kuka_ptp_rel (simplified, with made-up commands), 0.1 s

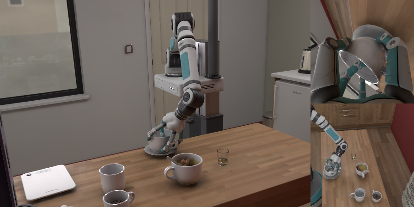R joints -68 51 90 -35 67 47, 368 417 968, 37 -51 -78, 74 67 -9, 112, tips 0 -57 149, 62 -18 148, 38 56 148, -39 55 148, 10 3 128. Torso joints 797. Camera 911 1623 1489, -38 -89 -26, -91 41 -5

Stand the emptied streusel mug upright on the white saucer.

PTP_REL {A1 0.00, A2 0.06, A3 0.01, A4 -0.02, A5 -0.05, A6 0.04}
GRIP(97.2)
